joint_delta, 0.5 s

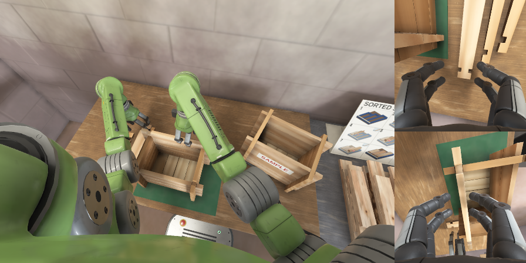R joints -43 -1 74 37 58 -143 -72, 413 125 235, -3 0 -100, -99 15 3, 34, tips 18 -25 147, 18 25 147, -18 25 147, -18 -24 147. L joints 30 -1 46 55 54 -130 -70, 471 392 111, 0 -13 -99, -4 99 -13, 61, tips 18 39 146, 18 -38 146, -18 -39 147, -18 38 147. Torso joints 822. Base. Head 13 60. Camera 97 17 849, 48 11 -87, 22 -97 0

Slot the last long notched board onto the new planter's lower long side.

R597551512391551548671501t500500500i500500500m500500500r500500500 L474492432548370604412501t500499500i500500500m500500500r500500500 B500500500
